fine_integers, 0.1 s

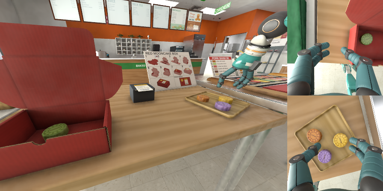R 505 -558 101, 35 -8 -94, -27 -96 -2, 73, tips 0 -46 146, 12 44 147, -12 45 146. L 455 317 142, 31 0 -95, 1 -100 0, 29, tips 0 24 146, 12 -22 146, -12 -22 146. Base. Head -17 22. Camera 196 -27 228, 89 -27 -38, -30 -96 0
50513,-55757,10137,30298,-4160,5580,7346,0,-4595,14557,1151,4441,14667,-1152,4482,14637,45490,31741,14247,31018,157,4958,2890,0,2368,14567,1151,-2239,14643,-1152,-2224,14644,0,0,0,-2998,3848

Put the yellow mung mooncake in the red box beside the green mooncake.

50891,-58285,7539,30237,-4137,5664,7409,0,-4559,14556,1152,4475,14667,-1151,4535,14635,45501,31772,14270,31022,160,4952,2911,0,2304,14571,1152,-2248,14637,-1151,-2233,14638,5,-3,0,-3001,3849
